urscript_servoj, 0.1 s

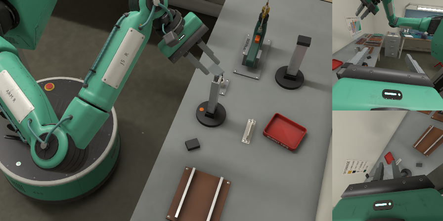R joints 85 45 -57 112 50 -101 -72, 660 -261 366, 72 -14 -68, -61 -58 -53, 24. L joints 35 23 -14 109 -68 79 -49, 518 80 287, -15 -99 -7, -98 15 -10, 110. Torso joints 567. Camera 663 -932 1157, -9 55 -83, 99 17 1
servoj([1.4779, 0.7921, -0.9962, 1.9567, 0.8775, -1.7649, -1.2589]) # right
rq_move(199) # right
servoj([0.6094, 0.4089, -0.2406, 1.9101, -1.1812, 1.3768, -0.8521]) # left
rq_move(0) # left
set_torso([0.567])

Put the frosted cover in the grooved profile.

servoj([1.5553, 0.7265, -1.0801, 1.9196, 0.8751, -1.7628, -1.5305]) # right
rq_move(213) # right
